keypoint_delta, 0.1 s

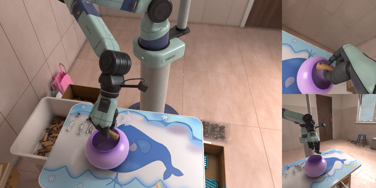R -101 639 415, 0 100 0, -35 0 -94, 6, tips 15 32 124, 15 61 125, 6 45 63, -10 43 56, -22 42 51. Camera 802, 0 74 68, 100 -1 0

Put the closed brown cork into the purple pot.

R483505501498500494502500505t502511497i501490497m500500500r500500500l500500500
